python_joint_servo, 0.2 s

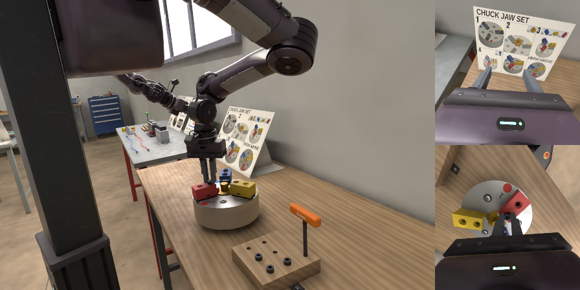R joints 55 18 -101 101 -74 -36 142, 281 -15 923, 0 0 -100, -49 87 0, 13. L joints 86 82 -131 106 11 -14 -95, 540 374 1060, 81 -15 -57, -18 -98 0, 70. Torso joints 935. Base. Camera -198 -628 1232, 63 73 -26, 74 -67 -10
right.servo_j([0.967, 0.319, -1.759, 1.764, -1.293, -0.635, 2.472])
right.gripper.move(0.013)
left.servo_j([1.501, 1.432, -2.289, 1.854, 0.188, -0.253, -1.656])
left.gripper.move(0.070)
torso.move(0.935)
base.move(0.000, 0.000, 0.000)

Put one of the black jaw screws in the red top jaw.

right.servo_j([0.901, 0.334, -1.688, 1.750, -1.329, -0.682, 2.825])
right.gripper.move(0.027)
left.servo_j([1.502, 1.433, -2.288, 1.855, 0.186, -0.253, -1.656])
